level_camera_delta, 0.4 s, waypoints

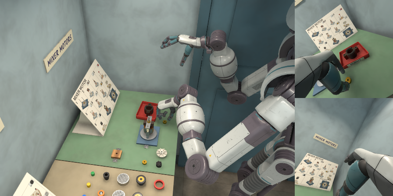R 150 732 1277, -57 81 11, -74 -57 36, 119, tips 21 -14 152, 30 130 154, 6 130 154. L 120 1108 1168, 0 100 0, 99 0 -15, 18, tips 22 -31 153, 23 -85 155, 9 -55 92. Base. Camera 1156, 1 63 77, 100 -1 0

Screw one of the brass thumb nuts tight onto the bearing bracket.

R500501500t500500500i500500500m500500500 L501511500500500500501t500500500i500499500m500500501 B500500500
